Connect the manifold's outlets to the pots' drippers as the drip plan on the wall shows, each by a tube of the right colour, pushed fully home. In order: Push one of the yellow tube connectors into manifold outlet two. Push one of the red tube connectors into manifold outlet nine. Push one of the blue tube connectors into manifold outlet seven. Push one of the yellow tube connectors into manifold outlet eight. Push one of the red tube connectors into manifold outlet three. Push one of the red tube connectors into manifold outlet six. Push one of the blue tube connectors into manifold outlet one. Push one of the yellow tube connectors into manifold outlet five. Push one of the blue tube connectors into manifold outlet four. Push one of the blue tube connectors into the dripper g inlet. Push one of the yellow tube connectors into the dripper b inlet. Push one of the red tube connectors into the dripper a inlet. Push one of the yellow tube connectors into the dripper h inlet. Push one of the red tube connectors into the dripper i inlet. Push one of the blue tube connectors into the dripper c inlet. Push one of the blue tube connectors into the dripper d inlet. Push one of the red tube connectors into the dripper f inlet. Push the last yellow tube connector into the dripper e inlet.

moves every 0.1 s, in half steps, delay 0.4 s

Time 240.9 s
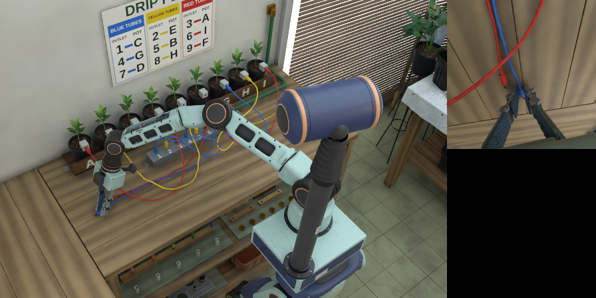C548 R403868507476594476568499427014e502771525

hold
hold
hold
R500496502e507502507
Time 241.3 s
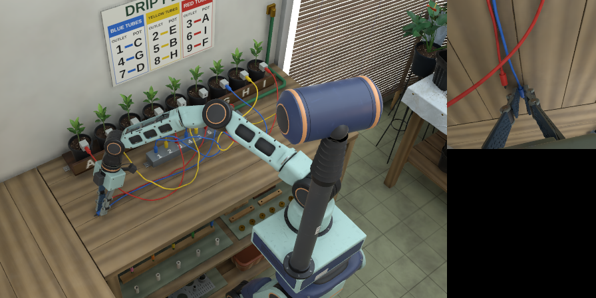C548 R403868507475594476568499427013e502771525

R500486502500502500500e509494507
R500460500500508500500
R500432500500514500500
R500412502500524500500
R503402506498530500500
R506402520500534500500
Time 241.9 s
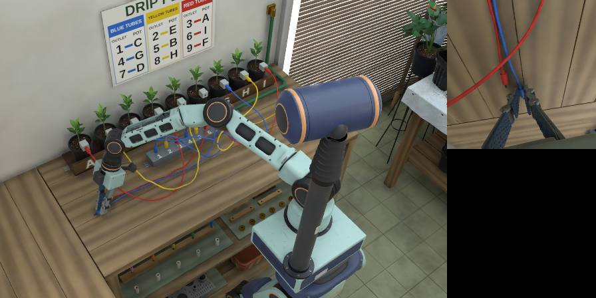C548 R403865507475594477566499425013e504769526

R513412535500534498500
R519422554498534498500
R527432572498534500500
R536446579500534500500e548456513
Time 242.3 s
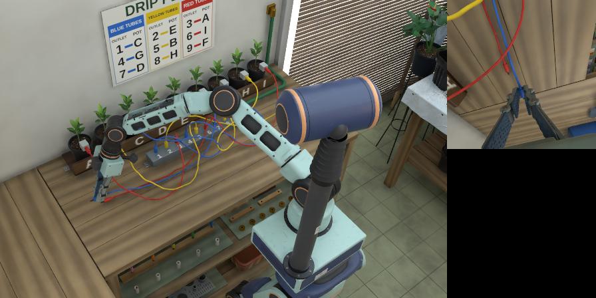C548 R404847508470594482552500414013e507757525

R546460580500536500500e550458513
R558478579500536498500e551460511
R566490582500534498500
R571496583500534500500
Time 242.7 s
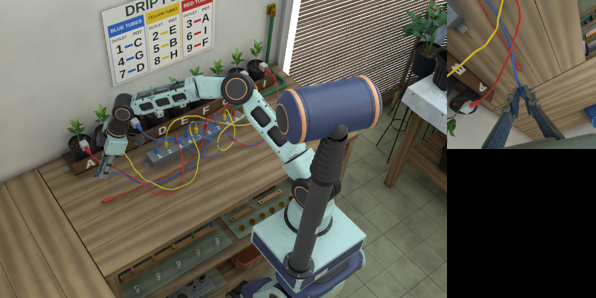C548 R410830523466594491524499403013e518741525

R572498581500534498500
R572498581500536498500
R572498581500536498500
R572498579500534500500
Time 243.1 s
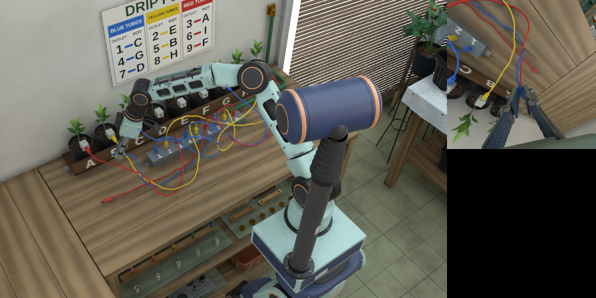C548 R421827538465594499502499400013e527735527

R570498578500534500500
R570498581500536498500
R568498580500534498500e532488503
R564504576502534500500
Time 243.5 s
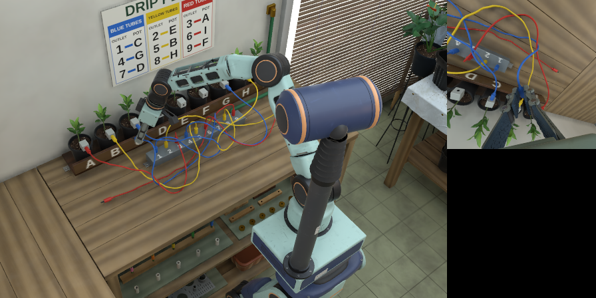C548 R439826558467594509472499404013e540726527

R555510567502534500500
R533524551500536500500
R510540537500536500500
R495552527502534500500
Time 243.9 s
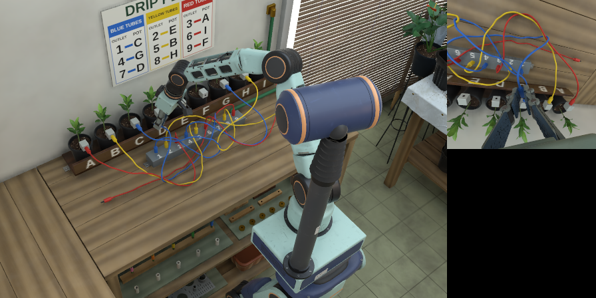C548 R454826575470594517448499415013e546723527

R488552521502532500500
R486540519502526500500
R486526517502516500500
R489514515500508500500
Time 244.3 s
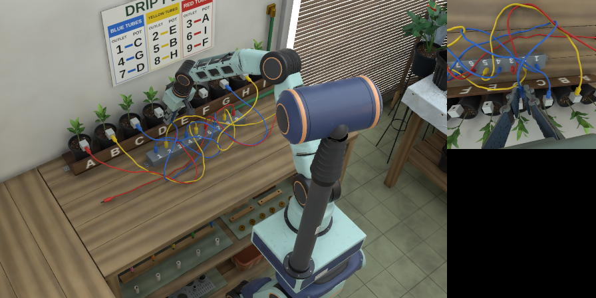C548 R458834584476594524427499431013e541726528

R491506513
R493500511
hold
R498500502
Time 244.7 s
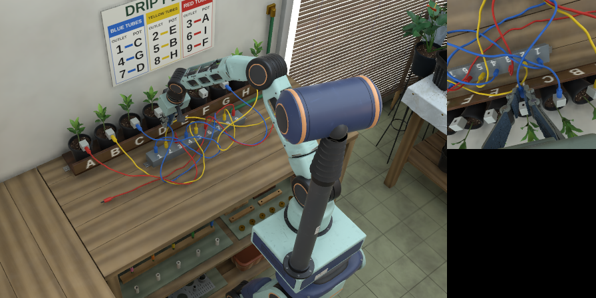C548 R455840587479594528419499442013e534729528

hold
hold
hold
R500500502
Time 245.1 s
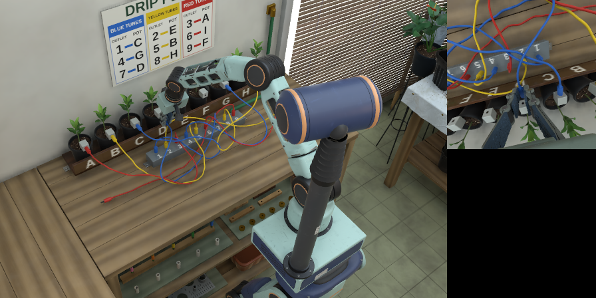C548 R454840589479594527418499442013e533732529

R501500506500502500500
R501500512498502498500
R499500514498502498500
R496500519
R492500519
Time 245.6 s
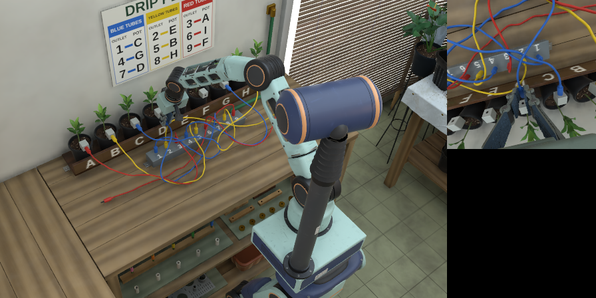C548 R454840589479594527418499442013e533732529

R488502519
R486500519500500500500
R486500519
R486500519
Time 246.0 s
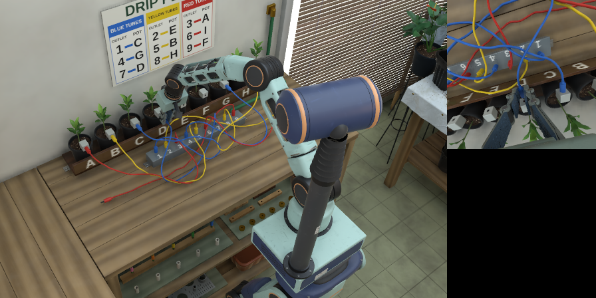C548 R454840592480594527418499443013e533734531

R486500517
R488500517
R495498509
R497498506
